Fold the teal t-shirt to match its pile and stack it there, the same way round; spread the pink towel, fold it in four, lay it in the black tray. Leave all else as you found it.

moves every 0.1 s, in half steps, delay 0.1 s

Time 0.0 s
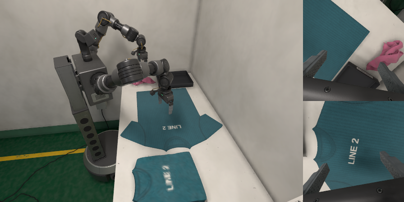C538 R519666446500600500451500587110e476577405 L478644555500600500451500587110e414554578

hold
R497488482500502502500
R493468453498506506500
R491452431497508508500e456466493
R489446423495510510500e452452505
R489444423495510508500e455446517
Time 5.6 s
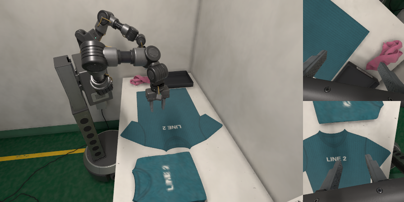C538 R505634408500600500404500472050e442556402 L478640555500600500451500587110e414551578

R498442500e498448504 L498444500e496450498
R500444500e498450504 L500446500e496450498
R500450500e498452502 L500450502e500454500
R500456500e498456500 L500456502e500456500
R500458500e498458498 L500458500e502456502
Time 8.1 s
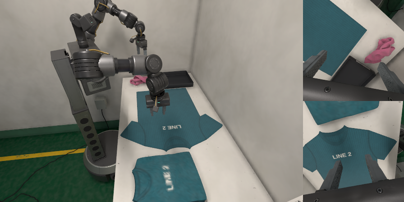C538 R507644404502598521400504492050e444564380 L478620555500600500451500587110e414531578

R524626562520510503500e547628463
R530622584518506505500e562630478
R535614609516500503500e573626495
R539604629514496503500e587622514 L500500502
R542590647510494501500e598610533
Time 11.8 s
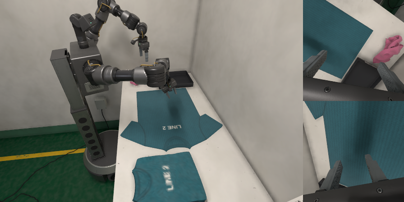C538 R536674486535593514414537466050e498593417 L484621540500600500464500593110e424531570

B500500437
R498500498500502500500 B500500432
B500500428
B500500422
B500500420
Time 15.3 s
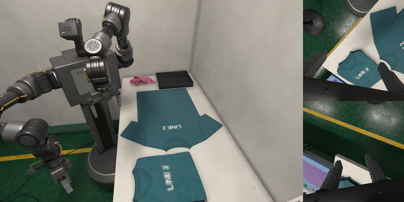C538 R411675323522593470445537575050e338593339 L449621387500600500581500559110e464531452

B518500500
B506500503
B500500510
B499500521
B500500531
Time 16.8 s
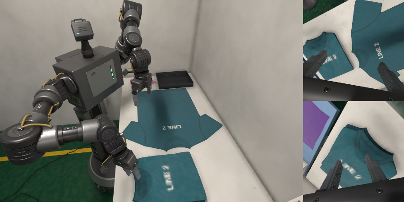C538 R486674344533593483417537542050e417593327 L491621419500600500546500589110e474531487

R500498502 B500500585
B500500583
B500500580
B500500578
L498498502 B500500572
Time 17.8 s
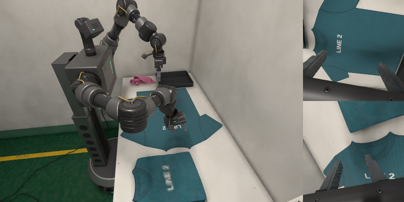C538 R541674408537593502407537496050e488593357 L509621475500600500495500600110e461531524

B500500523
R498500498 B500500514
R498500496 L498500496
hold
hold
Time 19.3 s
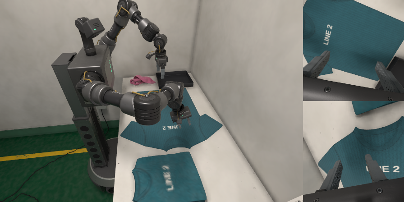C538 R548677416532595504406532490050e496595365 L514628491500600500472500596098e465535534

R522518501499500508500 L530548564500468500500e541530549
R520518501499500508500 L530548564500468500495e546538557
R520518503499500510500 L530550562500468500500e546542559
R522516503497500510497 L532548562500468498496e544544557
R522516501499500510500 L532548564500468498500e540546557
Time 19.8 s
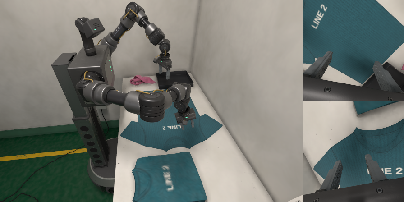C538 R554681417524597503404524490050e501596371 L521641507499600500447500585085e476544547

R522516501499500508500 L532548564500468500495e540552557
R520518501499500508500 L530550562500468500500e538560559
R520518501497500510500 L530550562502468500496e534558554
R522518501497500510500 L530548564502468500500e527554548
R522516501497500510500 L532548564500468500495e525554548
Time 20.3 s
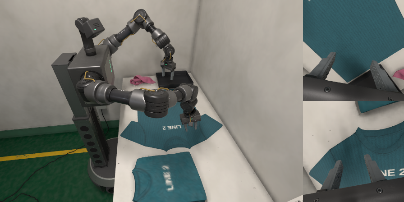C538 R559686417516599502402516489047e505599379 L529653522500600500426500567075e485557561

R520518501499500508500 L532548562500468500500e521554544
R520518501499500508500 L532548562500468498495e519554541
R520518501499500508500 L532548562500468498500e517556539
R520518501497500508500 L530548562500468500496e515560541
R520518503497500508500 L530550564500468500500e514556533
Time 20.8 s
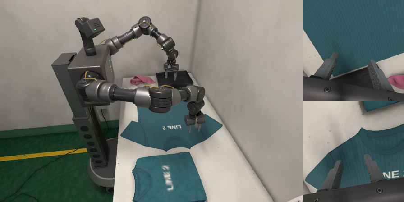C538 R564690417508600501401508489047e509602389 L537665538500600500410500544062e489571572

R518520503499500508497 L530550564502468500495e510552527
R518520501499500508500 L532548564502468498500e510552523
R514522499500500506497 L532548560500468498496e510558523
R512524501500500504500 L532548562500466498500e508558523
R512524501 L532550564500466500495
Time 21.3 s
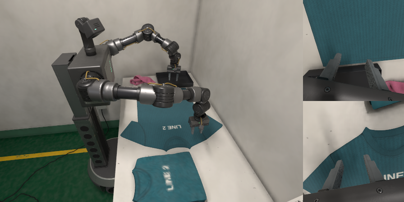C538 R568695418502600500401502489044e512607400 L545677554500600500402500518052e492585578

R512524503498500502500 L530550562500468500500
R508526501 L530552560500470500500
R506526500 L526558554500476498500
R506526500500500500500 L521564546500482498500
R506528500 L516570537502490500500
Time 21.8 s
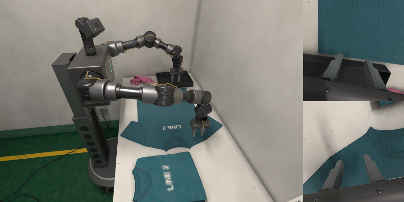C538 R571702418500600500401500489044e513613407 L552691568500600499400500492047e495599577

R506524500 L512570529502496500497
R504522500 L506564522
R504516500 L505550516500500498500
R502512502500500500500 L503536510
R500508498 L502524506
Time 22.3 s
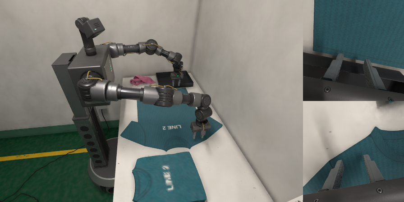C538 R572707418500600500401500489044e513617412 L554706574499600500401499489044e496611573

L502512504
hold
R500500500
hold
hold
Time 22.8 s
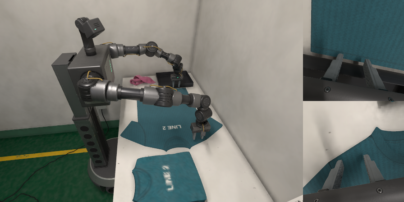C538 R572708418500600500401500489044e513618413 L555708575500600500401500489044e496613573

hold
R500506502 L500508500
R500514504 L500514500
R500522504 L498522500
R500524506 L500524500
R498524504 L498524500
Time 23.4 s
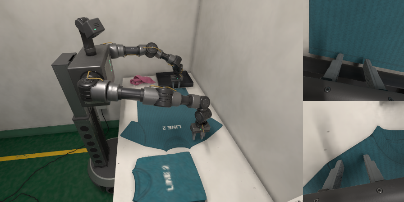C538 R572712419500600500401500489044e512621415 L555712575500600500401500489044e496616572

R498518504 L500518498
R500510502 L500510500
hold
hold
hold
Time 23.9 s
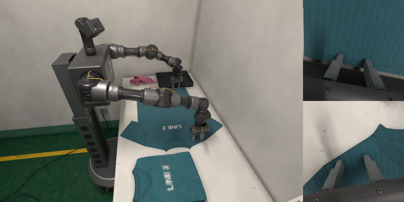C538 R572714419500600500401500489044e512624417 L555714575500600500401500489044e496618571

hold
hold
R500504498 L500502500
R500506500 L500506500
R498506500
hold
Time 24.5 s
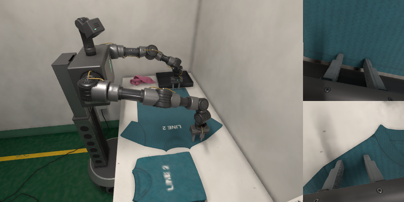C538 R572715419500600500401500489044e512624417 L555715575500600500401500489044e496619570

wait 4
L500500502
R500500500
hold
hold
R500502500 L498502500
R500504500 L498504500
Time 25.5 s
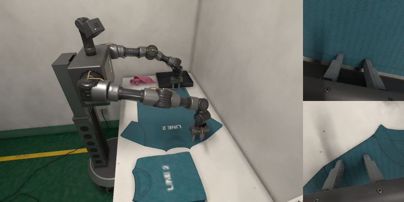C538 R572715419500600500401500489044e512625417 L555715575500600500401500489044e496619570

hold
hold
hold
R500502500 L500502500
R500504500 L500504500
hold
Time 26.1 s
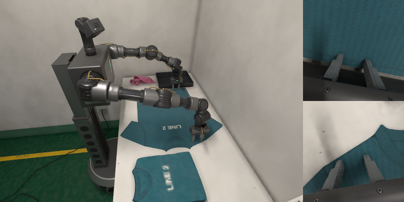C538 R572716419500600500401500489044e512625418 L555716575500600500401500489044e496620570

hold
R500504500 L500504500
R500506500
L500504500
hold
hold
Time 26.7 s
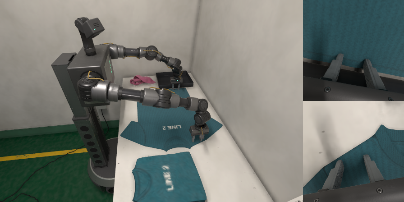C538 R572716419500600500401500489044e512626419 L555716575500600500401500489044e496620570

R500504500500500500493 L500504500500500500492
hold
hold
hold
R500504500500500500494 L500504500500500500495
hold
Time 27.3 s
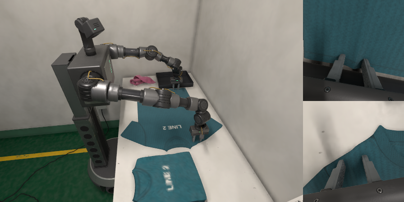C538 R572716419500600500401500489032e512626418 L555716575500600500401500489032e496620570

hold
hold
R500504500500500500493 L500504500500500500493
hold
hold
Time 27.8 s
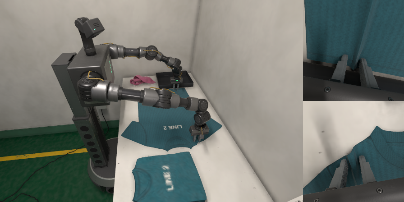C538 R572716419500600500401500489025e512625418 L554716575500600500401500489025e496620570

hold
R502504500500500500495 L500504500500500502494
hold
hold
hold
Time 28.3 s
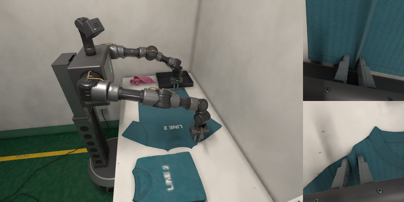C538 R572716419500600500401500489020e512626418 L554716575500600500401500489020e496620570

R500504500500500500490 L500504500500500500492
R500506500500500500490
R500504500500500500503
hold
hold
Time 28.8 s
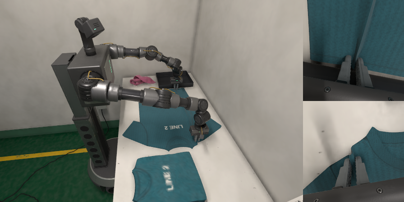C538 R572716419500600500401500489014e512626418 L554716575500600500401500489012e496620570

hold
R500506500500500500493 L500504500500500500494
R500506500500500500493 L500504500500500500494
R500504500500500502493 L500504500500500500494
hold
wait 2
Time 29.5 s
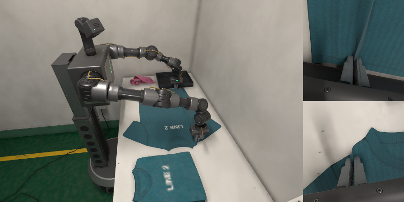C538 R572716419500600500401500489006e512626419 L554716575500600500401500489005e496620570

hold
L502504500500500500490
hold
hold
L500504500
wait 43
R500502498 L500502500
R500494498e500488494 L500494500e500498498
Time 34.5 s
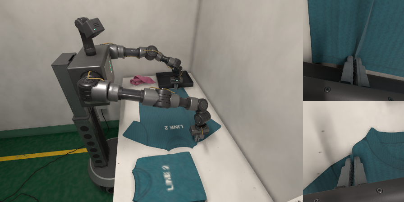C538 R572716419500600500401500489006e512626419 L554716575500600500401500489005e496620570

R500482500e500476494 L500480500e500486498
R500466500e500462496 L500466500e500468498
R498452500e500452496 L498452500e500454502
R498442498e503446492 L498444500e500446504
R500448500e500450494 L498448500e500450504
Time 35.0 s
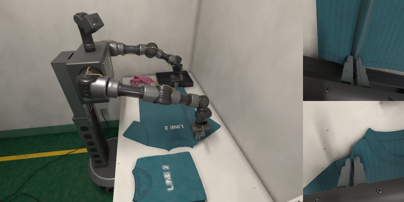C538 R572707419499600500401499489005e512617418 L555707575500600500401500489004e496611570

R502458500e500458498 L500458502e500458500
R500464500e500464500 L502464502e500462498
R500462500e500464500 L502464500e500462498
R500464500e500466500 L498464500e500464498
R498464498e500464500 L498462500e500464500
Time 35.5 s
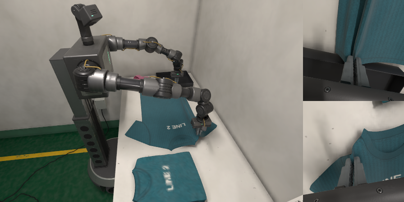C538 R572697419500600500401500489005e512607418 L555698575500600500401500489004e496601571

R498462500e500462500 L498462500e500464500
R500460500e500462500 L500460500e500462498
R500460500e500462500 L500462500e500462498
R500462500e500462500 L500460500e500460498
R500460500e500460498 L500458500e500460500
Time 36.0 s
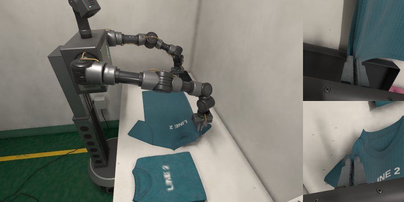C538 R572688419500600500401500489005e512597418 L555688575500600500401500489004e496592570

R500464500e500464500 L498462500e500464500
R500462498e500464500 L498464502e500464500
R498462500e498464502 L500464502e500462498
R500458500e500460500 L500460500e500460498
R500460500e500460500 L500460500e500460500
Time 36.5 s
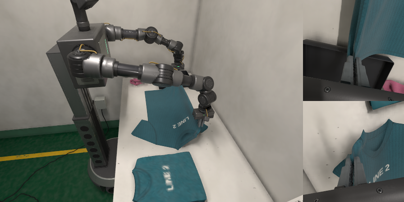C538 R572678419500600500401500489005e512588418 L555679575500600500401500489004e496583570

R500464498e500464500 L498462500e500464500
R498468500e498468504 L498468502e500468496
R498476500e497476508 L500476500e501476492
Re498488506
R500498500
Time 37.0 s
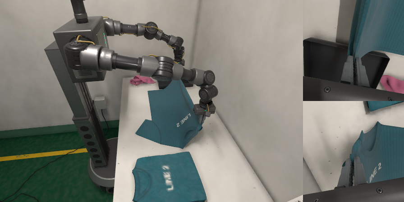C538 R572672419500600500401500489005e512581419 L555672575500600500401500489004e496576569

hold
L500498500
hold
hold
hold
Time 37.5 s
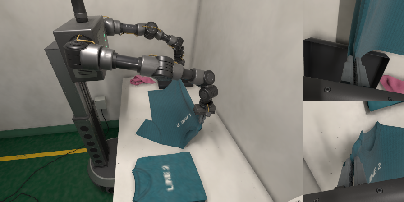C538 R572672419499600500401499489005e512581419 L555672575500600500401500489004e496576570

hold
hold
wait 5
R502494500500500496500 L502492500500500498500
R504484500500500494500 L504484500500500496500
R506468498501500492500 L506468500501500492500
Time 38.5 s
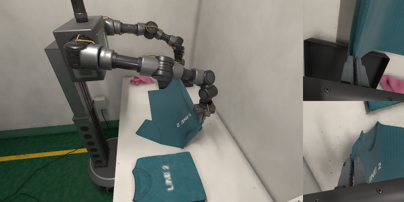C538 R572671419501600500401501489005e512579416 L555671575501600500401501489004e496574571

R508456499501500488500 L508456501501500488500
R512444499501500484500 L512442499501500484500
R516432499501500482500 L514434499501500482500
R516428499503500480500 L516430499501500482500
R516430499503500480500 L516432501501500482500
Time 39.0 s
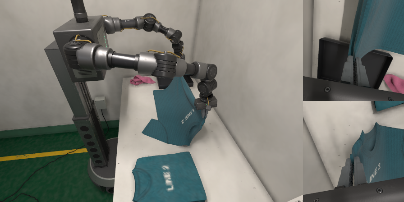C538 R576657419515599501402515489005e512567398 L558657575514599501402514489004e493561583

R516432499503500480500 L516432501501500480500
R518430499501500480500 L518430499501500480500
R516430499501500480500 L516430501503500480500
R516430501503500482500 L518430501503500480500
R518430499503500482500 L520430501501500480500
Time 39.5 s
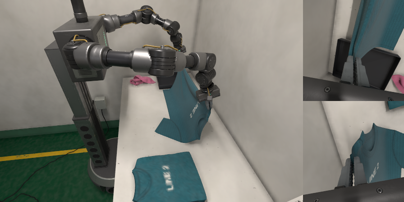C538 R580640419531595503406531490005e508557386 L563640575531595503405531490004e488550592

R520430499503500480500 L522430501501500480500
R524432500501500480500 L522430499501500480500
R524432500501500480500 L524432500503498480500
R524432502501500480500 L526432502503498480500
R526430500503500480500 L526432502503500480500
